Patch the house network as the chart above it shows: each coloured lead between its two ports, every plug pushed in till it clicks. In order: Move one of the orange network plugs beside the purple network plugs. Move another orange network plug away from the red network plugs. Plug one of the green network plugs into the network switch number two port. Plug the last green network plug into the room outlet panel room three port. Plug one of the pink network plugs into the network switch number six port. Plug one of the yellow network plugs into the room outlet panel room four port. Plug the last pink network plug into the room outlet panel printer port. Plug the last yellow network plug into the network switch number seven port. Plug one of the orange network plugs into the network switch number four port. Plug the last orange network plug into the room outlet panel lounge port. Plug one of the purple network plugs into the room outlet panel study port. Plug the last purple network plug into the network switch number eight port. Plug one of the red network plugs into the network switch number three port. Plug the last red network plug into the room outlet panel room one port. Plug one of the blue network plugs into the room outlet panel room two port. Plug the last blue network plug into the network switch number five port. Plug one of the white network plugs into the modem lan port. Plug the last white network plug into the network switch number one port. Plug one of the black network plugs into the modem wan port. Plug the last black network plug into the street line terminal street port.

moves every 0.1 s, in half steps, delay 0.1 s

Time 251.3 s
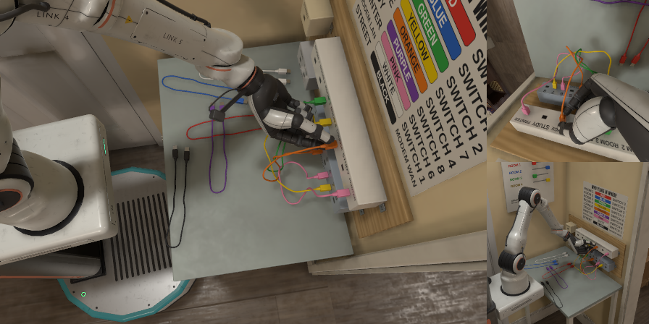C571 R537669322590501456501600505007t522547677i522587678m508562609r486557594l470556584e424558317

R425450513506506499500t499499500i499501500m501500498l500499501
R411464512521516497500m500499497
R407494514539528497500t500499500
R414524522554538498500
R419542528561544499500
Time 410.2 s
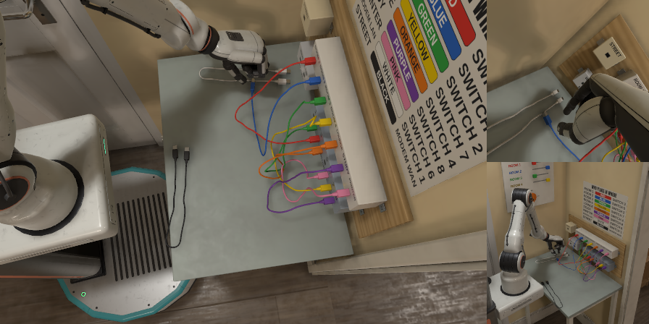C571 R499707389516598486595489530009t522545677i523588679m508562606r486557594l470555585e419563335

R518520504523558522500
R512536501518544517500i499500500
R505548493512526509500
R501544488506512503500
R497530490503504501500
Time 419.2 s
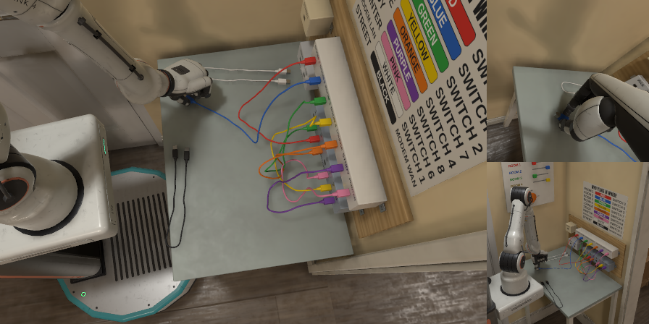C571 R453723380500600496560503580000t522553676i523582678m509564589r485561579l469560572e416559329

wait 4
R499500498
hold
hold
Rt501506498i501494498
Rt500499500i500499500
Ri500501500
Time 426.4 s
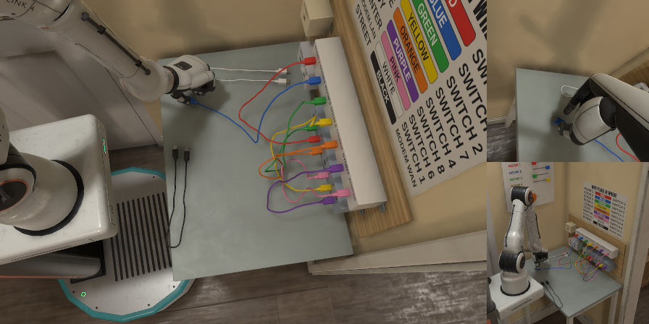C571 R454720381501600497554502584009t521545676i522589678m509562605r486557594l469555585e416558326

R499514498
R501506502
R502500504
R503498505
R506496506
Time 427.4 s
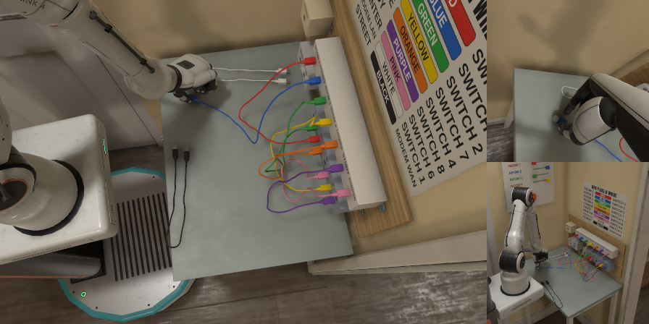C571 R456722384500600496554503584009t521545676i522589678m509562605r486557594l469555585e418560329

R505494509
R507496508
R507498508
R505498509
R505498509
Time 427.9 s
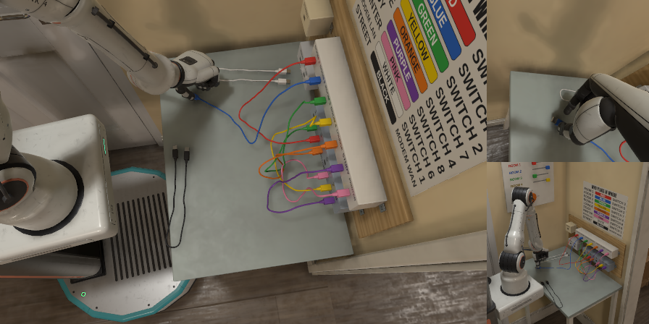C571 R457721386500600496554503584009t521545676i522589678m509562605r486557594l469555585e418560329

R504498507
hold
hold
hold
hold
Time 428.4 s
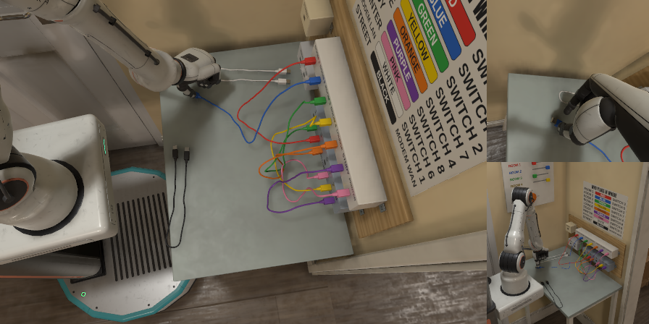C571 R458721388500600496554503584010t521545676i522589678m509562605r486557594l469555585e418560330

hold
R500492496504500503500i500499500
R502486495506500506500t501504499i500497499l501500499
R503488494508500514500t501509498i501492498m500500496r500501497l501501497
R505494493510500519500t501514496i501487496m500500495r500500496l501501496
R506498490514500522500t500499500i500501500m500500501r500500501l500500501
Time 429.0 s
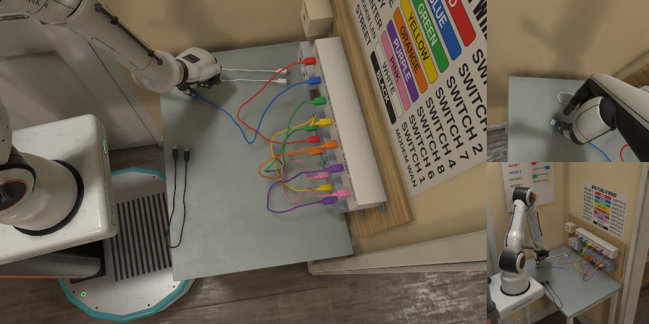C571 R458719387495600500553502585004t522549676i523585677m509562604r486557593l470555584e419560328

R508498489517500527500t499492502i499507502m500500503
R508500489519498531500
R509502488522498536500m500500502
R513506486527498545500
R514508483527498549500
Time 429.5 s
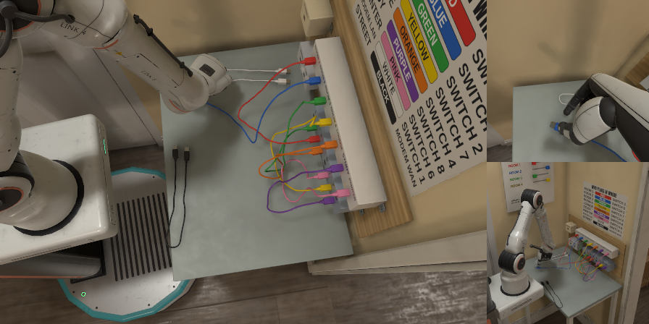C571 R459719386471594515551502586008t521546676i522587678m509562605r486557594l470555585e431565323

R512508484525498546500
R508504489520500532500
R505502493513500520500
R502500495508500511500
hold
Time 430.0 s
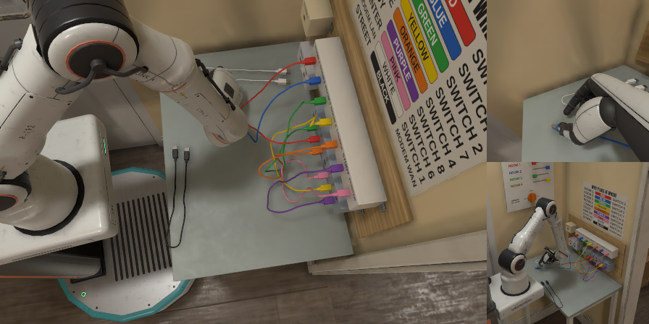C571 R460720384441575531549503587009t521545676i522587678m509562606r486557594l470555585e449579319

hold
hold
R495498496501500497500t500501500
R493498490503502494500t501505499i500496499m500500498r500500499l501500499
R486496483509502488500t500502500i499499500m500500499r500501500l501500500
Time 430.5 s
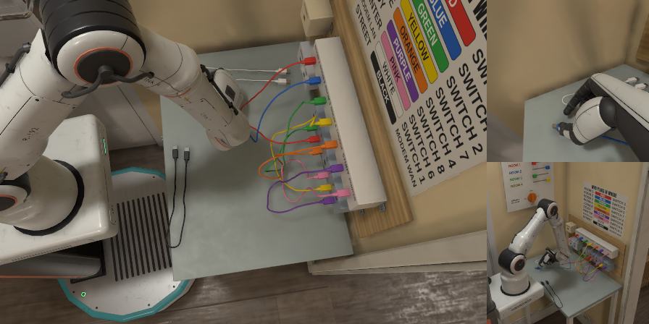C571 R460720383441574532549501587008t521546676i522587678m509562606r486557594l470555585e450580318

R479496475513502486500t500502500i500498500
R479498473515502485500t501506498i501494498m500500497r500501497l500501498
R480500476515500485500t500499500i500501500m500500501r500499500l500500501
R484500484510500490500t500504499i500496499m500500499r500500499l500500499
R492500489505500497500t500508498i501493498m500500496r500500496l500500497
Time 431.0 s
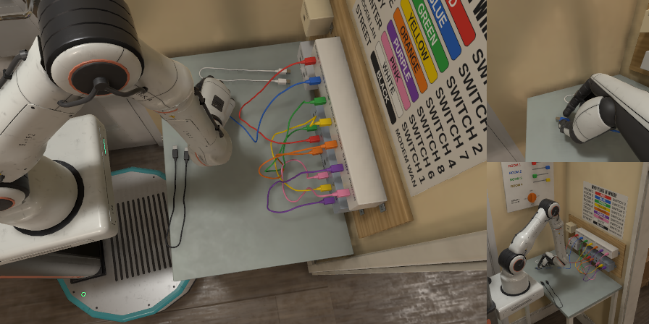C571 R456720378452577542549484586002t522550675i523583677m509562604r486557592l470556584e451579314

R494500494t501512497i502488497r500500496l501501496
Rt499495502i499504502m500500503r500500502l500500502
R499500498500500500500t500496502i499505502m500499504l500499503
R499498498t499492502i498508502m499500503r500500503l500500503
Rm499500501r500500502l501500501
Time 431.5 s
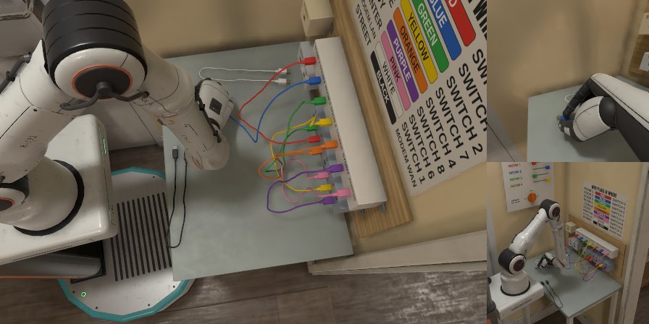C571 R455720377452577543549483585000t522552676i523582677m509562604r486557593l469555584e452579313

Rt500495501i500504501
R497502499m500500501
R496506497
R498508496t500499500i499502500
R501506497
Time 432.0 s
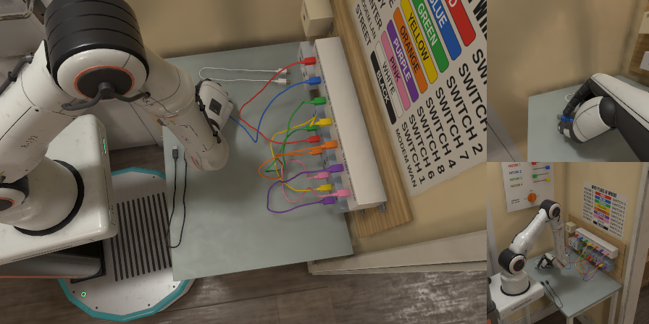C571 R455721377452576543549483585006t521547677i523585678m509562605r486557594l470556585e452580313

R499502498
hold
hold
R500502500
R501500502i499502501
R503500505
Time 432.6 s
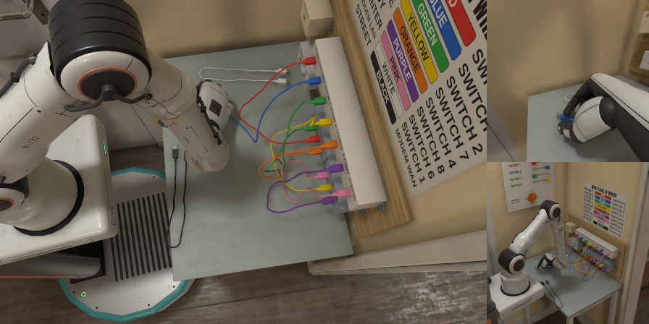C571 R455721377452576543549483585006t521547677i522585678m509562605r486557594l470556585e453581313

R504502507
R502502508
R502500508
R505500509i500499500
R506500511
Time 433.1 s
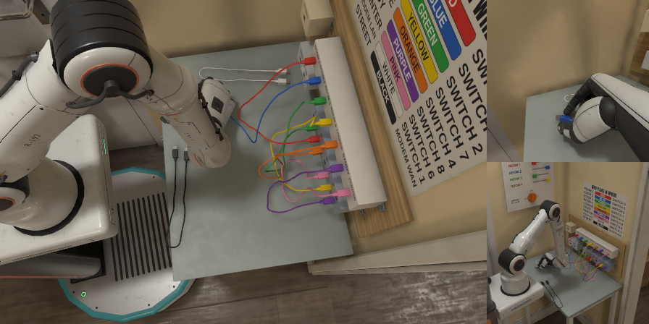C571 R456722379452576543549483585007t521547677i522587679m509562605r486557594l470556585e453581315

R506502511498500501500i500499499
R505502509496500502500
R504502507495500503500
R504502507491500505500
R504502507487500505500
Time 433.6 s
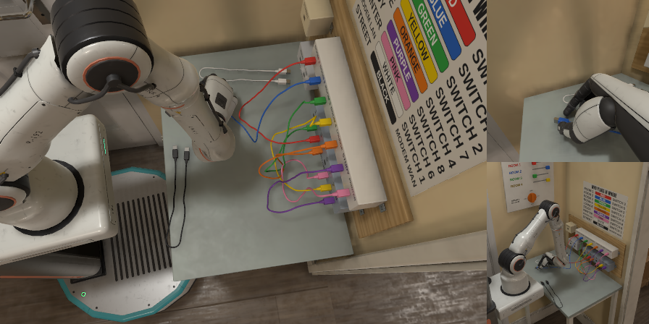C571 R458723382449577539549488586006t522547677i522585678m509562606r486557594l470556585e452582317

R504502507483500507500
R503502505484500509500
R502502504486500508500
hold
hold
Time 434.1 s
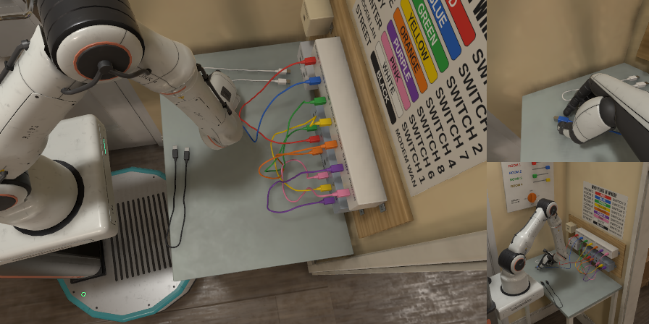C571 R458724383444577530550503587006t522547677i522585678m509562606r486557594l470556585e450580320

Rt499500500
Rt499503500i500499501
Rt499505500i500497501
Rt499506500i500496501
Rt500506500i501494500
Rt500501499i501497499
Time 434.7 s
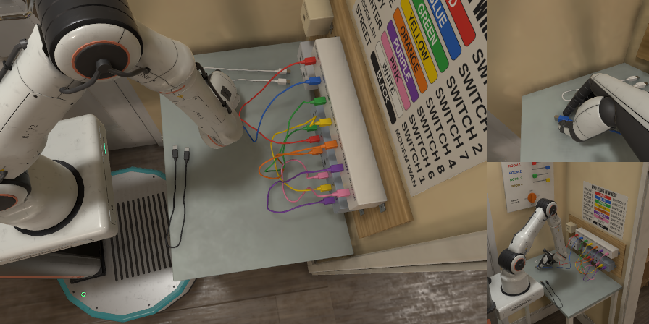C571 R459724383445578530550502587002t521550677i522583679m509562605r486557594l470556585e449579320

Rt500505498i501494498m500500499r500500498l500500499
Rt500509497i501491497m500499495r500500496l500500496
Rt500507498i500493498l501500496
Rt500508498i501493498m500500495r500500496l501501496
Ri501492498m500500495r500500496l501501496
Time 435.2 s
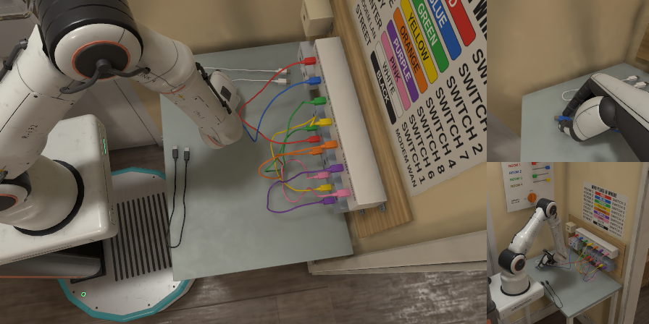C571 R458724383444578530550502587000t522551677i523581679m509562602r486557591l470556582e449579320

Rt501509497i502491497r499500496
Rm500500496r499501496l500501497
Rm500500496r500501496l500501497
Rt500507498i500495498m500500496r500501496l500501497
Rt500504499i500497499m500501497r500501497l500501498
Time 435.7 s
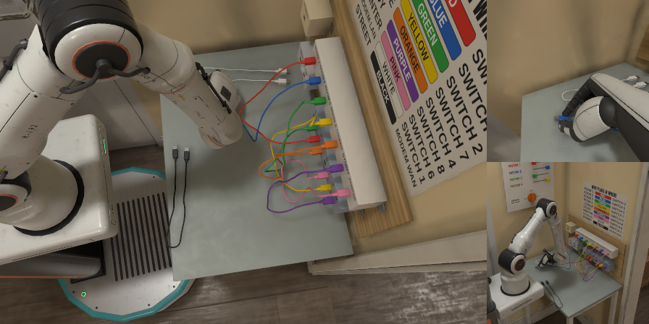C571 R458724383444578530550502587000t522551676i523580678m509562595r486558585l470557576e449579320

Rt500503499i500498499m500501499r499501499
Rt500501500i500499500m500500501r500500501l500500501
Rt500499500i501500500
hold
Rt500498500i500501500
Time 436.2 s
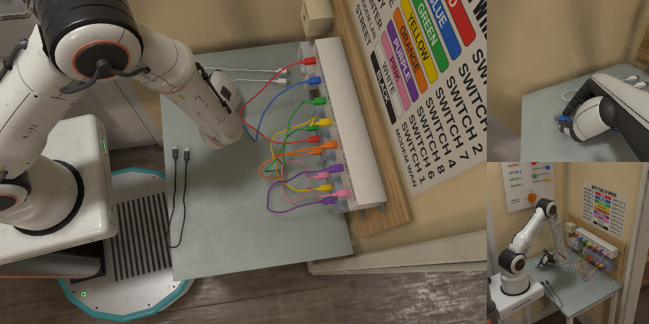C571 R458724383444578530550502587001t522550677i523582679m509563594r486558583l469558575e449579320

Rt500497500i500502500
Rt500494500i499506500m500499502r500500502l501499501
Ri499506499m500498505r500501505l501498504
Rt499495500i498504500m500499508r500500505l501498506
Rm500500507r499500505l500499505
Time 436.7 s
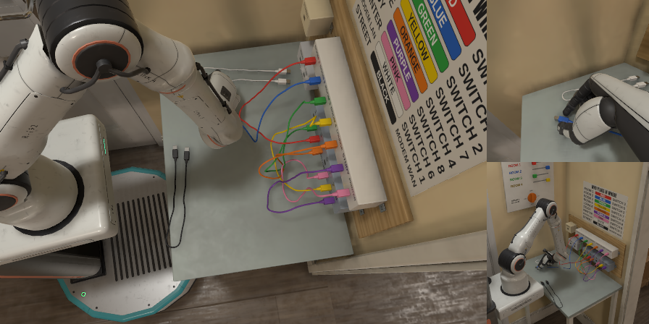C571 R458724383444578530550502587008t522545676i523586678m509561596r486558586l470557577e449579320

Ri499501500m500502505l500499505
R500498500t500501500m500501503r500500503l500500503
R502498504t500502500m500500502r500500503
R503496505
R503494505t500502500r500499502l501500501
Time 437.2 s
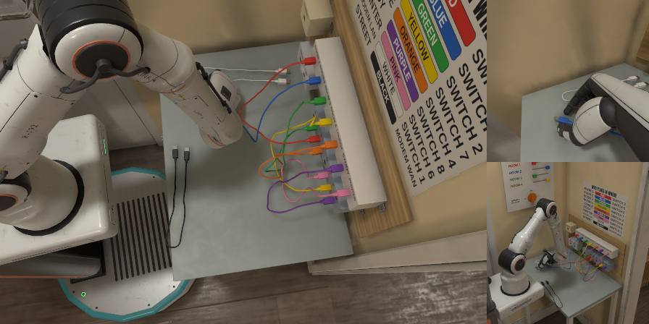C571 R459724384444578530550502587010t521544676i522588678m509562605r486558592l469556584e449579320

R503492505
R504492507
R504494507
R504494507
R504494507
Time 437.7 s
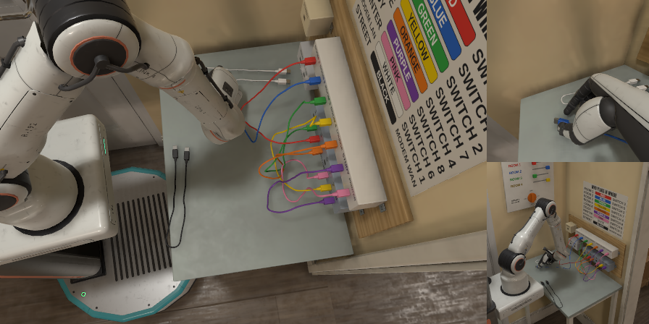C571 R460722386444578530550502587009t522545676i522588678m509562605r486557594l470555585e449579321

R504496507
R505496509
R505496509
R502498508
R501498506
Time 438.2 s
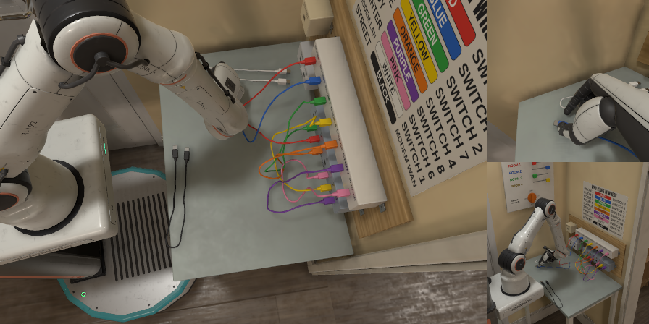C571 R462722389444578530550502587009t522545676i522588678m509562605r486557594l470555585e448579322

R501498502500500500500
hold
R499498498
hold
hold
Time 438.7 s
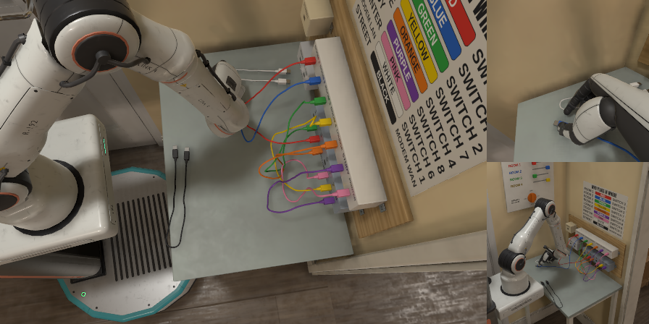C571 R462722390444578530550503587009t522545676i522588678m509562605r486557594l470555585e448579322

hold
Rt499504500i500496500
Rt500504500
Rt500504500i501496500
Rt500504500i501496500
Rt500504500i501496500
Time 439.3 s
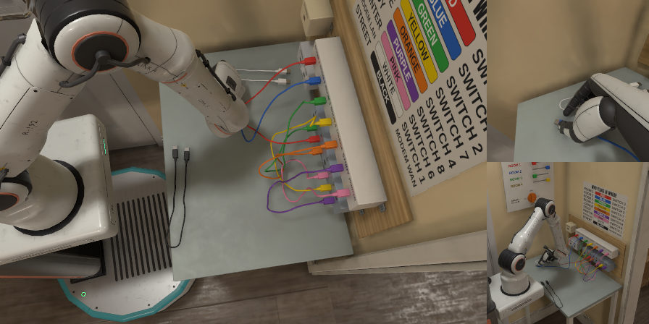C571 R462722390444578530550503587003t522549677i523584678m509562605r486557594l470555585e448579322

Rt500504500i500496500
Rt500504500i500496500
Rt499504500i500496500
Rt499505500i500495500
Rt499505500i500495500
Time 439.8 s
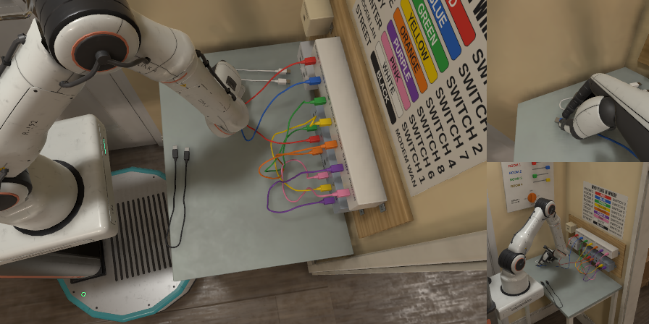C571 R462722390444578530550503587000t522555677i523578678m509562605r486557594l470555585e448579322

Rt500502499i501498499
R499500498t500505498i501495498m500500497r500501497l500500497
R499502498m500500496r500500496l500500496
Rt500505499m500500495r500500496
Rm500500496r500500496l501501497
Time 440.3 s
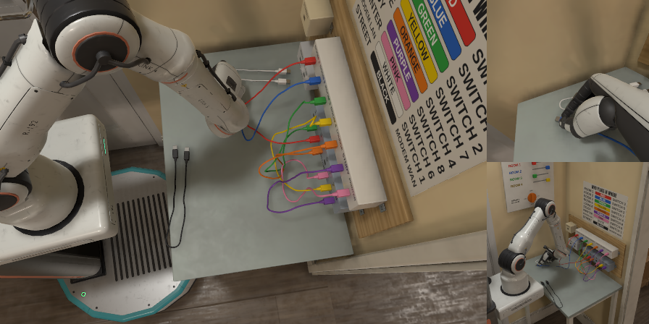C571 R462722390444578530550503587000t522557676i524575678m509562601r486557590l470556581e448580322

Rm500500496r500501497l501501497
Rr500501497
R500500500496500502500t500507498i501493498
R501500502489500506500t500511497i501489497m500501497r499501497l500501498
R501500502488500507500
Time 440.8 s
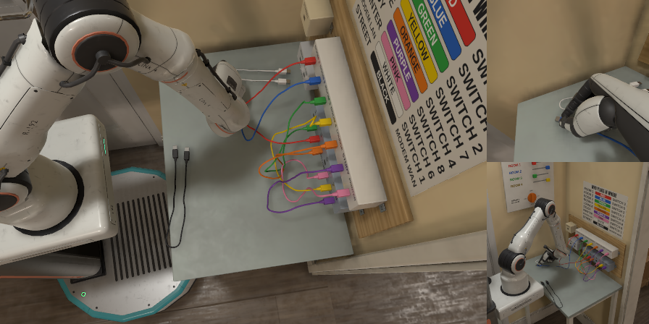C571 R462722390443577528550505587000t522558677i524575678m509562597r486558587l470557578e448580323

R496500497t500505498i501496498m500500502r500500501l500500501
R494500494t499496499i499505500m500499508r500499507l501498506
R493502492502500499500t499492500i499509500m500501506l500498506
R493502490507500496500m499502505r500500506l500500504
R493500488513500491500i499508501m500500503r500500503l500500502
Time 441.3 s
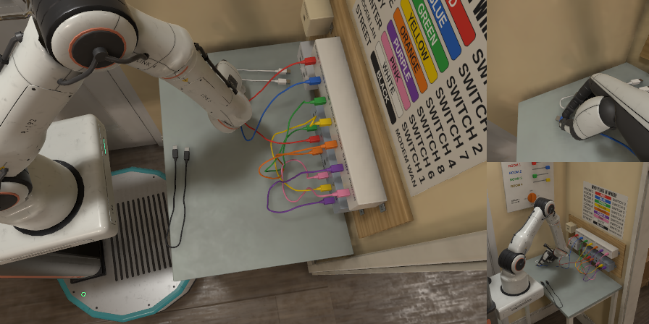C571 R462722389442577526550508586000t521553676i523578677m509563602r486557592l469556583e447579323

R494500489518500488500i499507501m500500502l501500502
R493502490522500486500m500499502
R493502492522500486500
R493502492522500486500
R496502493519500490500
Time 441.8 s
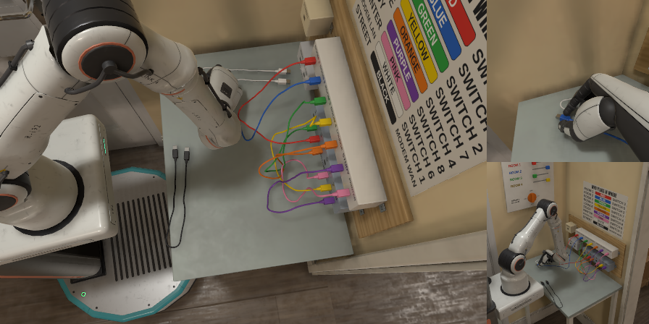C571 R461722388452578539549487586003t521550677i522585678m509562606r486557594l470556585e450581320

R497500495511500494500i500499500
Ri500498500
R497498499
hold
hold
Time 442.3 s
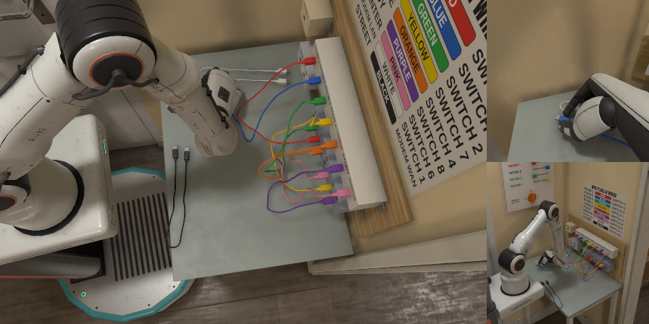C571 R461722388455577544548480585002t521550677i522584678m509562606r486557594l470556585e453583319

hold
R497500499
R495500498
hold
hold
Ri500499500
